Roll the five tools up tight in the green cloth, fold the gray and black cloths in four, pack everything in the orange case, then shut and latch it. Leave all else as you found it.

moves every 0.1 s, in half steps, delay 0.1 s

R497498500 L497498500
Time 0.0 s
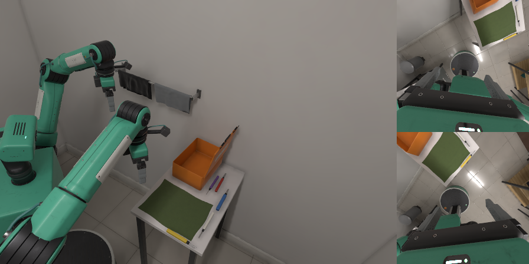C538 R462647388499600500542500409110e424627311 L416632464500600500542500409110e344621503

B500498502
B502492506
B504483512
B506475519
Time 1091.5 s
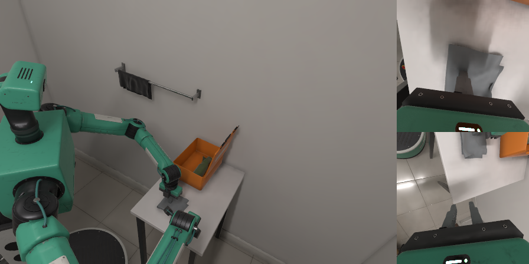C538 R514726378520591537542458580031e464668274 L487761440500600500588499453000e427700511

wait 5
L497500503
hold
hold
L496500502
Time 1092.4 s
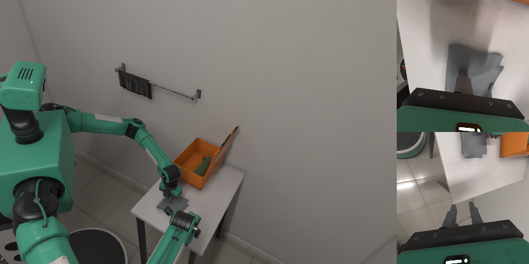C538 R515726378520591537542458580031e464668274 L487761440500600500588499453000e427700511

L489502506
L479500510
L473500513
L472502515
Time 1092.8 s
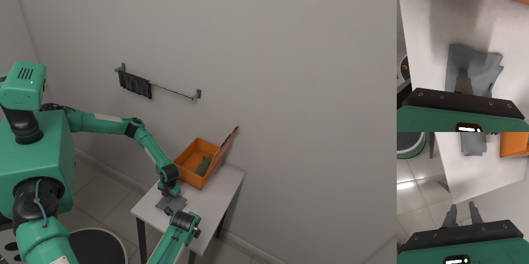C538 R515726378520591537542458580031e464668274 L484761441501600500588499453000e425700513

L472500515
L472500515
L473500513
L473500513
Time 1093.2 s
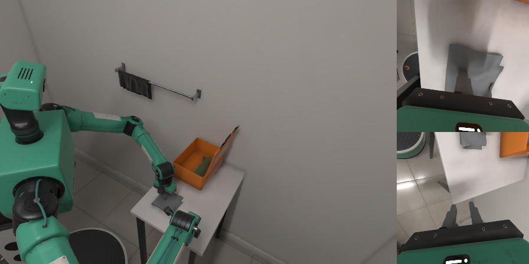C538 R515726378520591537542458580031e464668274 L479761444501600500588499453000e422701517

L472500515
L472500515
L473500513
L473500513
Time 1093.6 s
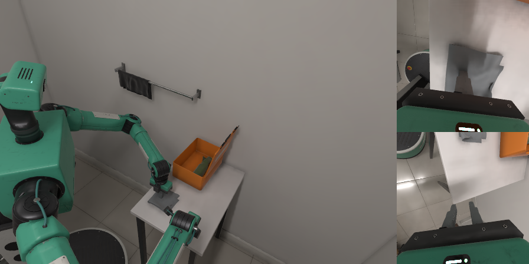C538 R515726378520591537542458580031e464668274 L474761447501600500588499453000e419701521

L473500513
L473500516
L473500516
L473502513
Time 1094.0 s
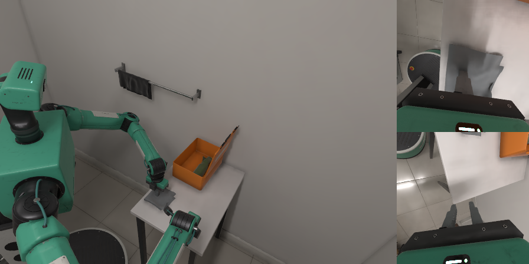C538 R515726378520591537542458580031e464668274 L468761450501600500588499453000e415701525

L473500513
L473500513
L472502515
L473500513
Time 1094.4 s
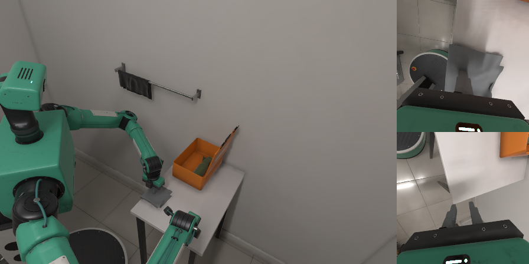C538 R515726378520591537542458580031e464668274 L463761453501600500588499453000e411701529

L483500509
hold
hold
hold
L496488502497500497506
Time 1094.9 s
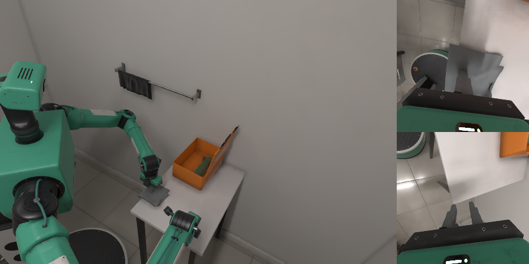C538 R515726378520591537542458580031e464668274 L460761454501600500588499453000e409701531

L494476503497500494508
L494470503496500493500
L493470504494500492506
L487478507491500486500
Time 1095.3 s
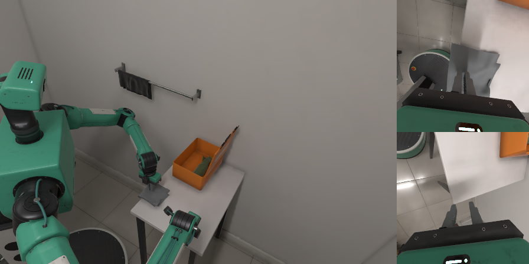C538 R515726378520591537542458580031e464668274 L460756455505600497588494453012e407699534

L482488510488500478506
L478492512487500473500
L476490513485500475506
L478490512485500475500
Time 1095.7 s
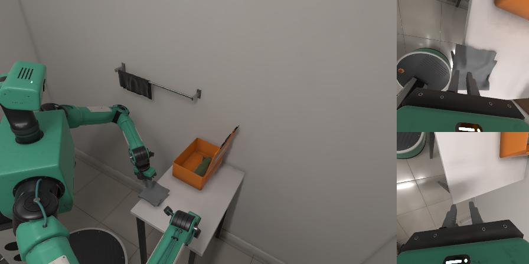C538 R515726378520591537542458580031e464668274 L456754457521597489586476455024e397699541

L478492512485500475506
L478492512485500475500
L478494512485500472503
L483502509485500472500
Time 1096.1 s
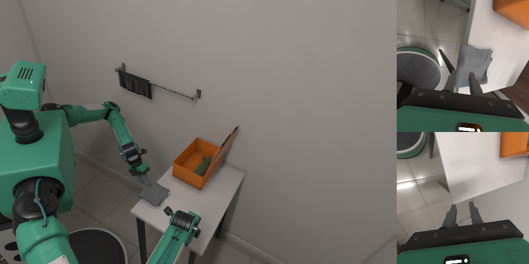C538 R515726378520591537542458580031e464668274 L451752460540589478579455458033e381700548

L486508506485500475503
L490512504485498475500
L490514504484498473503
L489514506485500472500
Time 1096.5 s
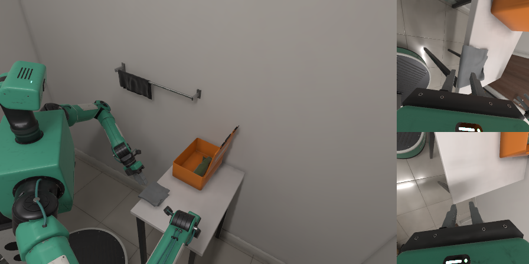C538 R515726378520591537542458580031e464668274 L449754461557577470568436465039e365702552

L489512506487500473503
L492508500487500479500e429540482
L494506500491500483500e417562465
L494508503493500485500e421558461
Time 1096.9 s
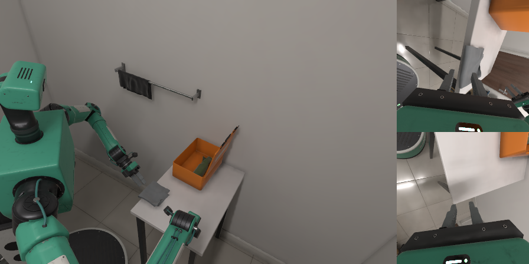C538 R515726378520591537542458580031e464669274 L447757462569562463555422471042e350708551

L497508503493498485500e433550460
L506512497491498483500e447552454
L513514493490500482500e456552450
L517516491490500482500e465548453
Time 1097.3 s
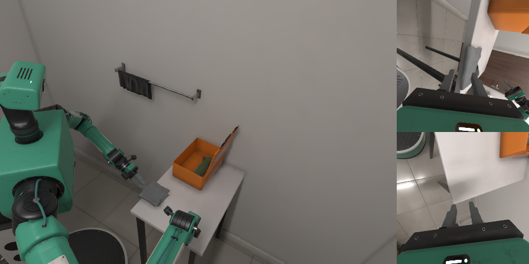C538 R514726378520591537542458580031e464669274 L448760462575552459546414476042e335719541

L515514493493498485500e478540459
L515508490497498492500e497530472
L517504488e509522479
L518504490e514520483
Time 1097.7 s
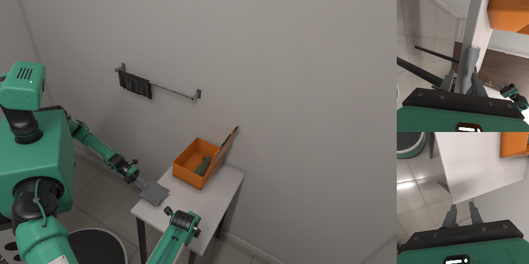C538 R514726378520591537542458580031e464669274 L452762459580543457538410480042e330728533

L518502490e514520483
L518502490e514520483
L514502491e512516487
Le507508493
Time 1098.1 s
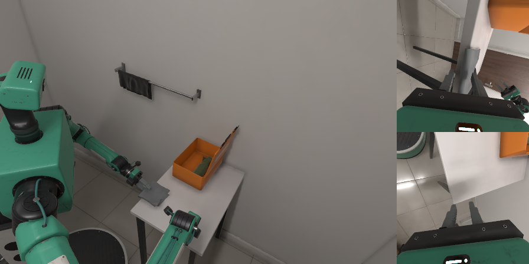C538 R515726378520591537542458580031e464668274 L456763457580543458538410480042e333732529

L500500500
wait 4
L499498499
hold
hold
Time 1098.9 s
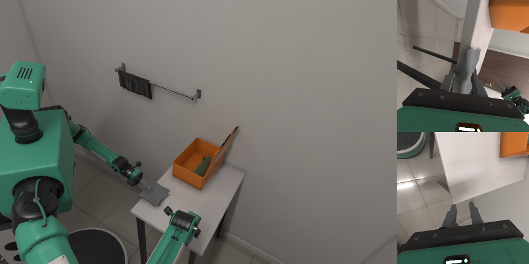C538 R515726378520591537542458580031e464668274 L457764457580543458538410480042e333733528

L496496502499500499495
L496494502e493504496
L494494503e491506492
L494494503501500499495e493504493
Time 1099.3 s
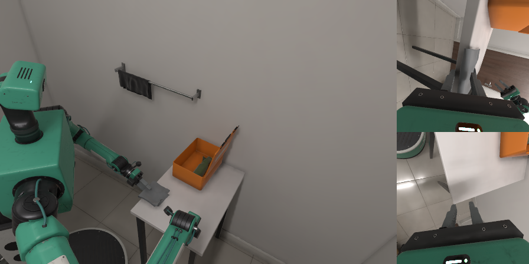C538 R515726378520591537542458580031e464668274 L456763457580542457538409481037e333734527

L496494502e493504493
L497494503499500499495e494506492
Le494506492
L496498502500500500495
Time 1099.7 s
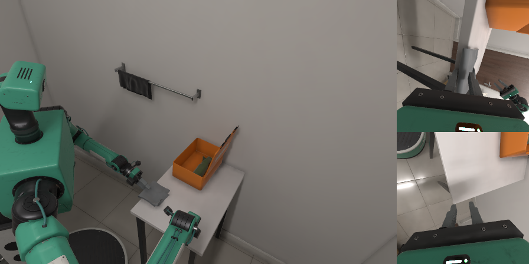C538 R515726378520591537542458580031e464669274 L456762458580542457537409481027e330735526

Le494504492
L496500502500500500495
Le494508489
L497502500500500500495
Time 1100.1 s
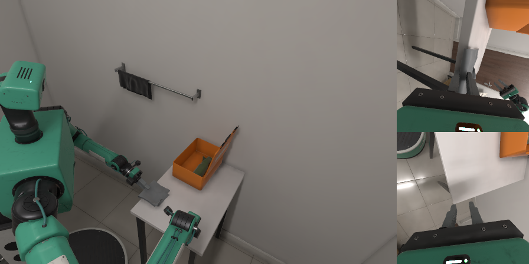C538 R515726378520591537542458580031e464668274 L455762458580542457537409480017e329735524

hold
L499498501501500499497
hold
L497500500500500500497
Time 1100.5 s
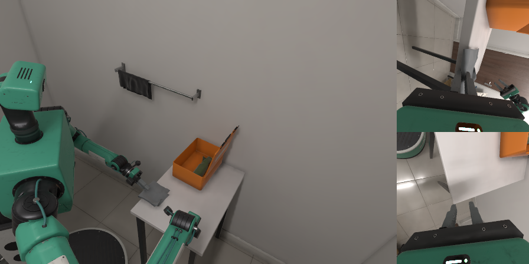C538 R515726378520591537542458580031e464669274 L455762458580542457537409480009e328737523

L497500500
hold
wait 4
L503484497504500510500
L508468494510500521500
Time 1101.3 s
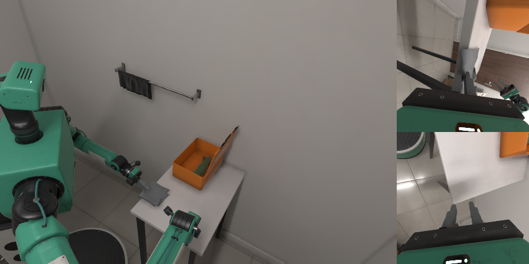C538 R515726378520591537542458580031e464669274 L455762458580543457538410480008e328736523

L513462493513500524500
L513464493513500524500
L511464494513500524500
L510464493515500525500
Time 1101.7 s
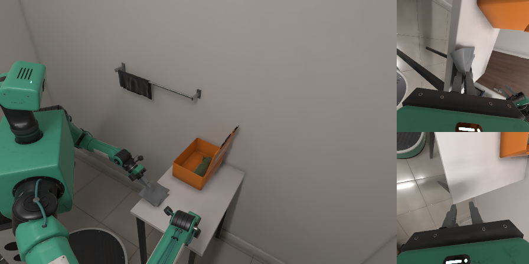C538 R515726378520591537542458580031e464669274 L458755456570560463554420472007e339739523

L511462494515502525500
L513458495513502524500
L513456498513500527497
L513456495513500527500
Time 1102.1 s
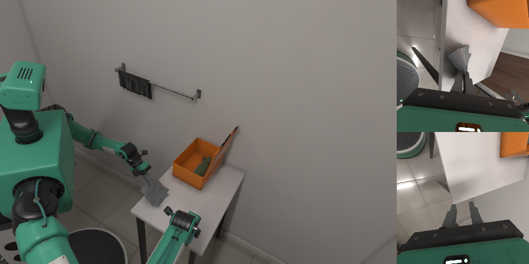C538 R515726378520591537542458580031e464669274 L461746455557576470567435464004e357739523

L513458495515500525500e600486482
L513458495515500525505e599480484
L513456495513502524500e600462496
L513454498513502524500e602442509
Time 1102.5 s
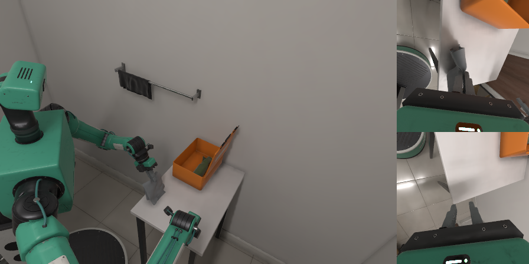C538 R515726378520591537542458580031e464668274 L464737454541588478578453459003e380735520

L516446504513500524500e602422518
L519436507513500524500e599406520
L521432509512500525500e592398519
L523432508510500524500e584394514
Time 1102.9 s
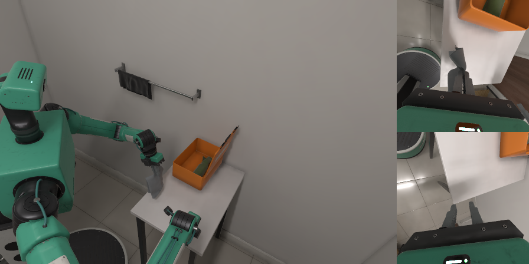C538 R515726378520591537542458580031e464668274 L469724454524596488585473455003e402719523

L523432508512500522500e574392510
L523432514513500521500e562388507
L533438529509500517500e541386517
L542446546506500511500e522382529
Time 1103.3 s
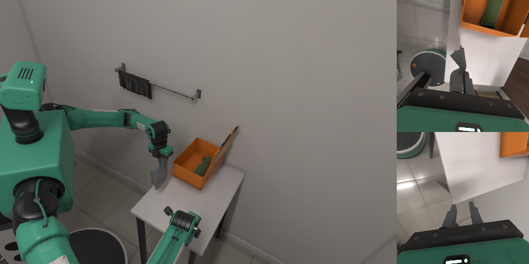C538 R515726378520591537542458580031e464668274 L475709457508600496588492453003e418695526

L542452554504500510500e511382529
L542454557504500510500e506392520
L539470557e499412516
L535490559e488440519
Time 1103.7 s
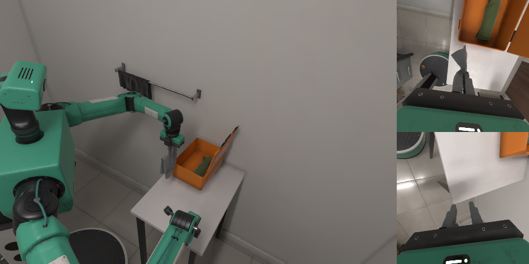C538 R515726378520591537542458580031e464668274 L485699468500600500588500453003e421669531

L534498563501502499500e489466514
Re503502503 L534498563
L534498563500502500500
L532496562
